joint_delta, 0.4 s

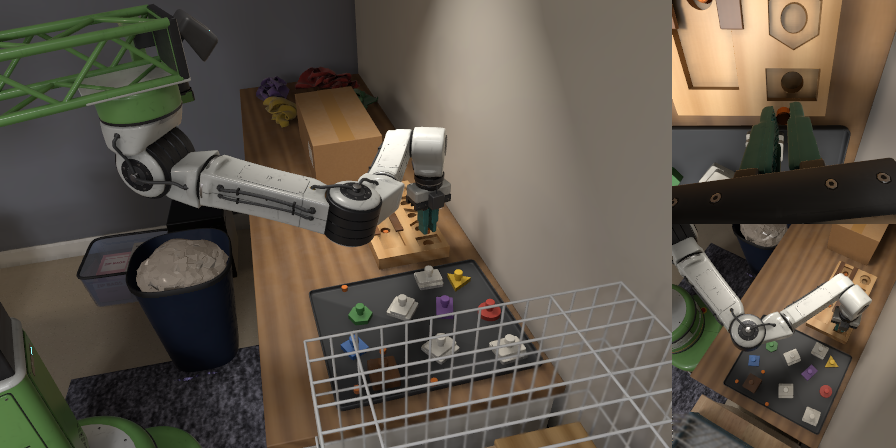R joints 50 77 -94 94 77 -88 143, 893 -94 92, 0 0 -100, 99 -14 0, 14. Torso joints 418. Base. Camera 213 -928 852, 38 73 -57, 86 -50 -7

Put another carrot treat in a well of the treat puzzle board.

R470479496456478516525498
